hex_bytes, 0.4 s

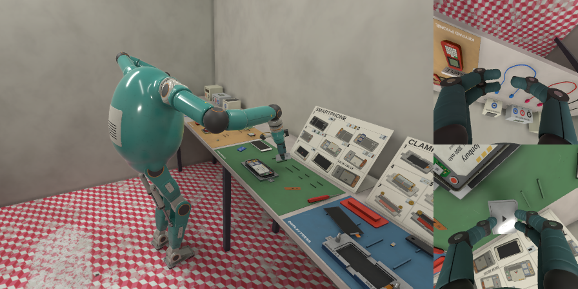R 307 543 1061, 30 94 16, 13 -21 97, 29, tips 0 -24 145, 12 23 147, -12 23 146. L -289 509 1839, 35 92 16, -66 12 75, 14, tips 0 16 129, 12 -15 131, -12 -15 131. Base. Camera 626, -1 42 91, 100 2 0

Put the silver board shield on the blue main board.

9BD85F7248268525E8E26800800800800800800800800800800800800800800800E2F800800800800800800800800800800800800
